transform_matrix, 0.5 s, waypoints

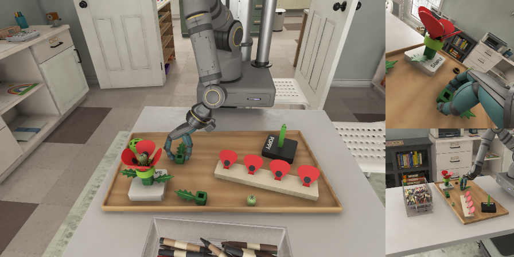R 440 -126 28, 25 1 -97, 4 -100 0, 32, tips 13 16 104, 17 61 105, 3 61 105. Base. Camera 951 7 518, -80 -13 -59, -13 99 -5
matrix: 0.967 0.035 0.254 0.440 0.034 -0.999 0.008 -0.126 0.254 0.001 -0.967 0.028; gripper: 0.032; thumb: 0.013 0.016 0.104; index: 0.017 0.061 0.105; middle: 0.003 0.061 0.105
base: 0.000 0.000 0.000

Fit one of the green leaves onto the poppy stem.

matrix: 0.966 0.034 0.256 0.440 0.033 -0.999 0.008 -0.126 0.256 0.001 -0.967 0.026; gripper: 0.025; thumb: 0.013 0.018 0.104; index: 0.017 0.053 0.105; middle: 0.004 0.058 0.105
